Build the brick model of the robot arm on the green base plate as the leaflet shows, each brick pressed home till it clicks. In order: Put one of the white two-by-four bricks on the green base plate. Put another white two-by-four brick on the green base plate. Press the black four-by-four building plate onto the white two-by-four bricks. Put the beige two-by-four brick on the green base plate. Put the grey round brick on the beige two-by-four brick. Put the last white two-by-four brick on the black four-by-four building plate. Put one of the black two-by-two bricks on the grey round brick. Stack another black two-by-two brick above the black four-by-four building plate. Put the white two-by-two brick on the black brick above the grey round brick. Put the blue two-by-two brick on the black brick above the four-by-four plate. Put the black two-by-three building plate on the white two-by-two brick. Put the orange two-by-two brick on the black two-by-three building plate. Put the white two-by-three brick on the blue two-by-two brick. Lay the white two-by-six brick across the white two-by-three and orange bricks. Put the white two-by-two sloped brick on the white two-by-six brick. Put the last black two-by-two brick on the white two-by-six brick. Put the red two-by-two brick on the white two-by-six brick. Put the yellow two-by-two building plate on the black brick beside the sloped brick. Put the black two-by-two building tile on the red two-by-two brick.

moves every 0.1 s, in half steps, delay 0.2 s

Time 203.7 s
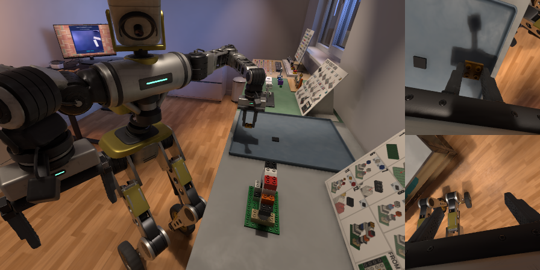C531 R446576307500600500429500429110e376511320 L552605443500600500403500525031e538544513

L496468394
Re500498500 L496468394498502500500e575480391
L496468394
L496468392
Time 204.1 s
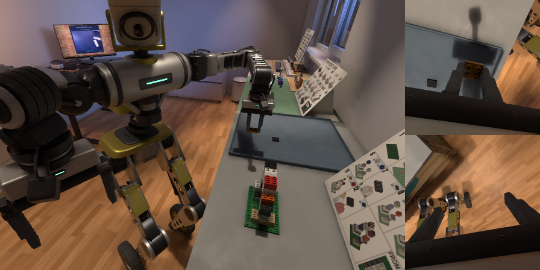C531 R446576307500600500429500429110e376511320 L551598420500600500403500526031e558542491

L494468392500502500500
L496468394
L496468394
L496468394498502500500
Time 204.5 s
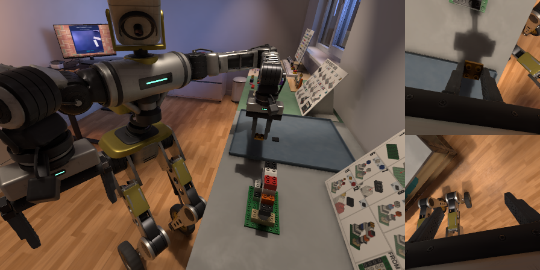C531 R446576307500600500429500429110e376511320 L550591397500600501404500527031e567537466

L496468392
L497472396e489478401
L498490410
L498508430
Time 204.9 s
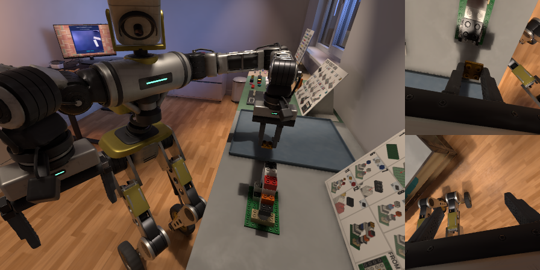C531 R446576307500600500429500429110e376511320 L549584374499600500404499527031e567533443

L500524462
L500530486
L502520498
L500506500500502500500
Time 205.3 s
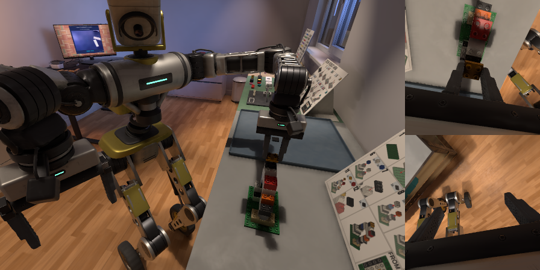C531 R446576307500600500429500429110e376511320 L549588364500600500404500527031e565535434

hold
hold
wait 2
L500506500
L500512500
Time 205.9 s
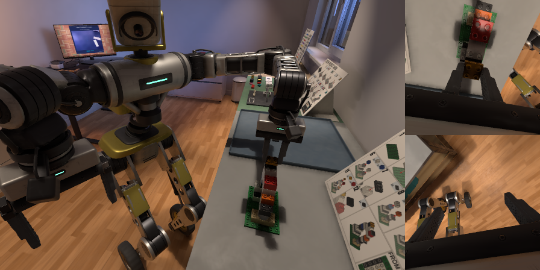C531 R446576307500600500429500429110e376511320 L549589364500600500404500528031e565535434

L500512500
L500508500
L500510500
L500514500
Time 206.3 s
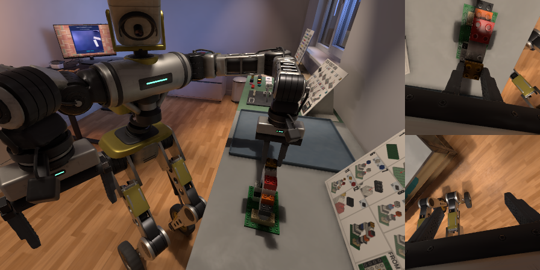C531 R446576307500600500429500429110e376511320 L549591364500600500404500528031e565536434

L500518500
L500522500
hold
L500518502
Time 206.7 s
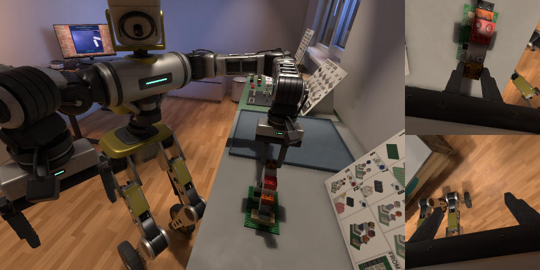C531 R446576307500600500429500429110e376511320 L549592364500600500404500528031e565537434

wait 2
L500510500
L500502500
L500500500
L500500500500500500515
L500500500500500500512
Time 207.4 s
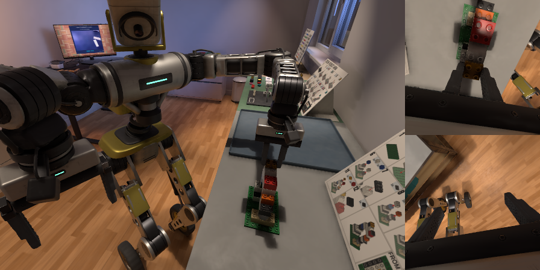C531 R446576307500600500429500429110e376511320 L549592363500600500404500528031e565537434

hold
hold
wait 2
L500478504
L506458513
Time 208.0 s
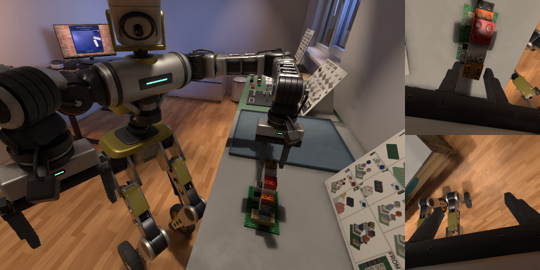C531 R446576307500600500429500429110e376511320 L549592364500600500404500528043e565537434

L516460538e506476538
L529480567500498500505
L538502586
L540516594
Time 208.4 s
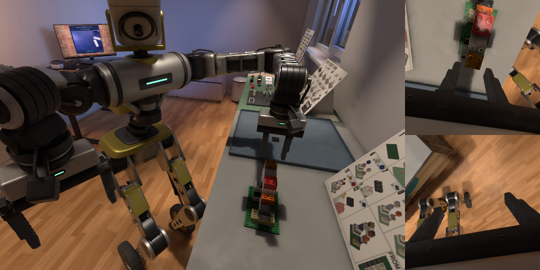C531 R446576307500600500429500429110e376511320 L552585369500600500404500528043e567533442

L543526596
L543530596
L540534594
L540534594e480516593
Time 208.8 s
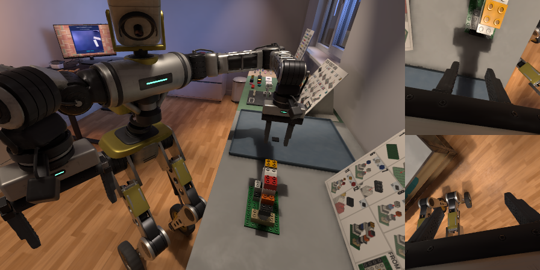C531 R446576307500600500429500429110e376511320 L560589390500600499404500527048e567538464

L540536594e474512589
L540536594
L540536594
L540536594
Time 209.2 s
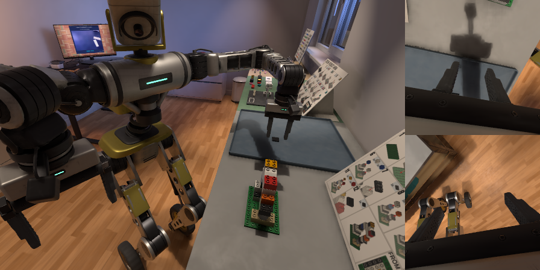C531 R446576307500600500429500429110e376511320 L569596410500600499404500527048e561541485

L540536594
L543536596502498500500
L542536594
L540536592
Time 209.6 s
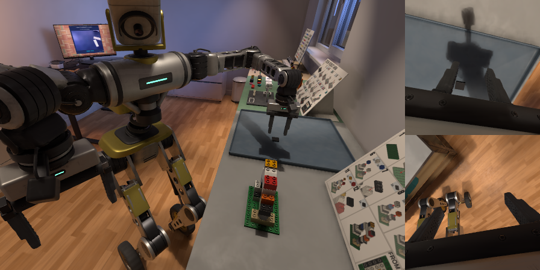C531 R446576307500600500429500429110e376511320 L578604431500600500404500527048e552544500

L535544585
L530550571
L519544542
L508534517
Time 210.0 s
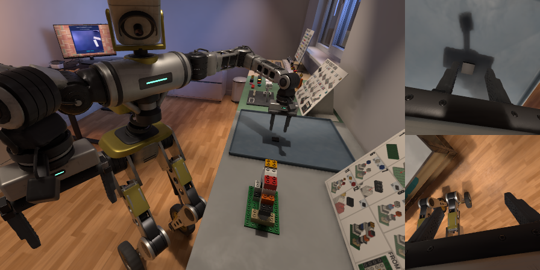C531 R446576307500600500429500429110e376511320 L586613450500600500404500527048e545544508

L502518504
hold
L500500500
hold
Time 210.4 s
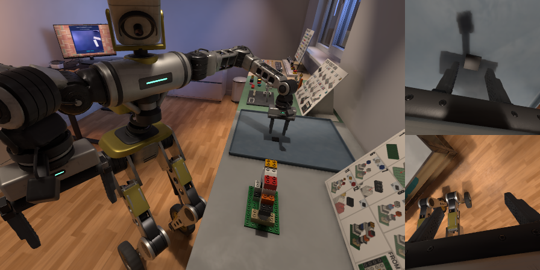C531 R446576307500600500429500429110e376511320 L587619454500600500404500527048e545544508

L500502500
L500514498
L500526498
L500532500
L500532500
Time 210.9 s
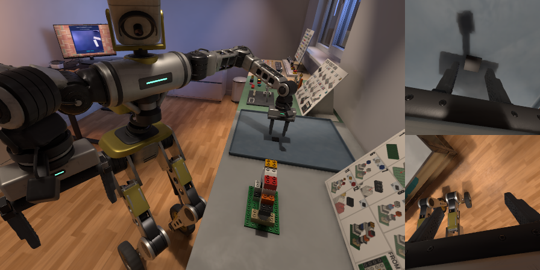C531 R446576307500600500429500429110e376511320 L587622454500600500404500527048e545544507

L500524500
L500514500
hold
hold
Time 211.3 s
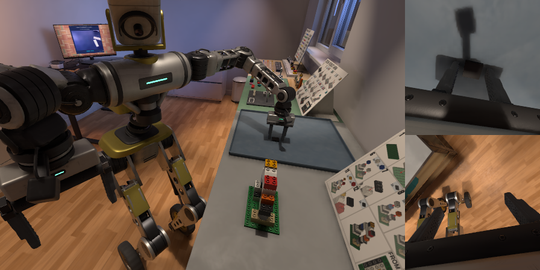C531 R446576307500600500429500429110e376511320 L588627454500600500404500527048e547545506

L500500500500500500472
hold
hold
hold
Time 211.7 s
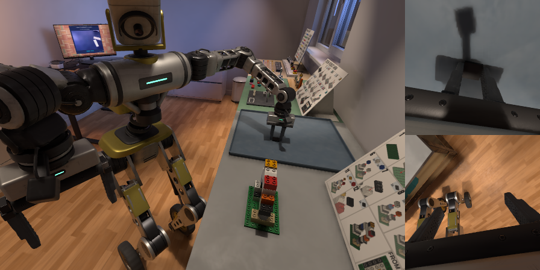C531 R446576307500600500429500429110e376511320 L588627454500600500404500527031e547545506

L500498500
L500484500
L500468500
L498458500
L498456500
L500472502
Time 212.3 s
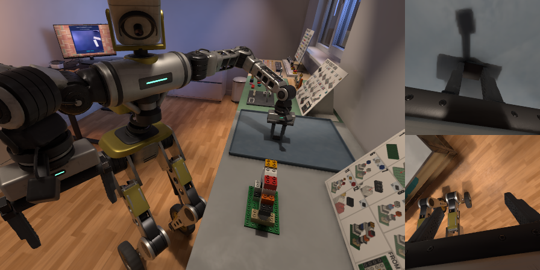C531 R446576307500600500429500429110e376511320 L588623454500600500404500527031e545544507

L502490500
hold
hold
L494478487
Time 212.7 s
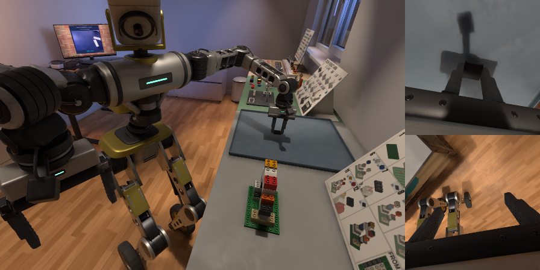C531 R446576307500600500429500429110e376511320 L587618454500600500404500527031e544544508

L487456469
L476450442
L467456419
L462460408
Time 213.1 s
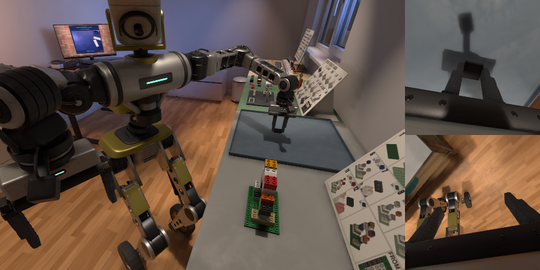C531 R446576307500600500429500429110e376511320 L586612449500600500404500527031e546544507

L459464404
Re502500500 L459464404e546492439
L461464404e543484433
L461464406
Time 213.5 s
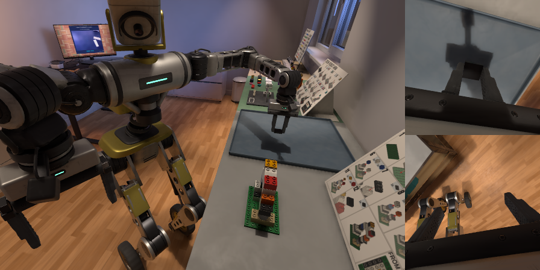C531 R446576307500600500429500429110e376511320 L577603429500600501404500527031e556544495

L460466406500502500500
L461466404
L461466404
L459466404
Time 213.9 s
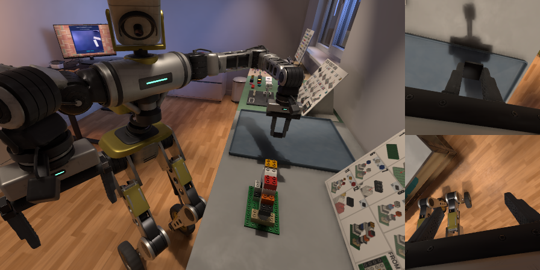C531 R446576307500600500429500429110e376511320 L569596408501600501404500527031e564540477

L459468404e514474406
L461470404
L461472402
L459476402
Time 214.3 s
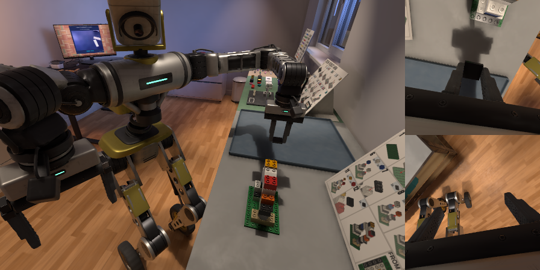C531 R446576307500600500429500429110e376511321 L561589388500600501404500527031e568535456

L459480402
L459484400
L459490402498502500500e472490407
L464506413e469496415
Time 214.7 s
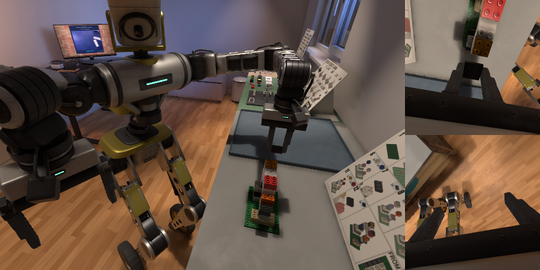C531 R446576307500600500429500429110e376511321 L552583366500600501404500527031e565533433

L472520431e473508437
L485532459e484514464
L496530484
L500520498
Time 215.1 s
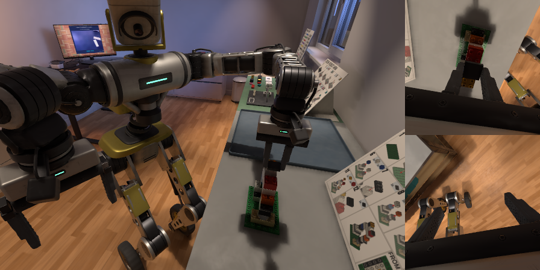C531 R446576307500600500429500429110e376511320 L545585349500600501404500528031e559534419

hold
hold
hold
hold
